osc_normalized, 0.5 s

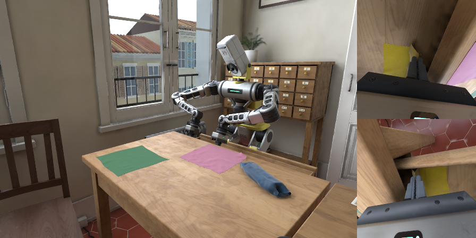R 394 -157 677, 39 0 -92, -92 0 -39, 2. L 393 71 678, 39 0 -92, 92 0 39, 2. Base. Camera 1414 860 1210, -65 -72 -24, -74 67 -1

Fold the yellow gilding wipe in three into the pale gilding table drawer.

[-0.120, 0.006, -0.061, 0.005, 0.014, 0.001, 0.95, -0.133, 0.002, -0.062, 0.000, 0.013, -0.002, 1.00, 0.000, 0.000, 0.000]
